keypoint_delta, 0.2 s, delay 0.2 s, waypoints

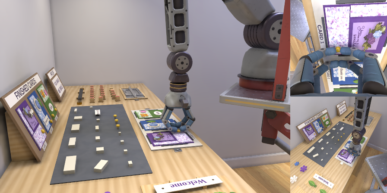R 117 344 863, 0 100 1, -98 0 -19, 8, tips 18 -13 131, 18 11 131, -18 6 129, -18 -6 129. Base. Camera 351, 0 24 97, 100 0 0

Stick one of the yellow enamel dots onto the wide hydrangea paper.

R498504500496500498512500502t500503497i500494496m500497498r500503498 B500500500
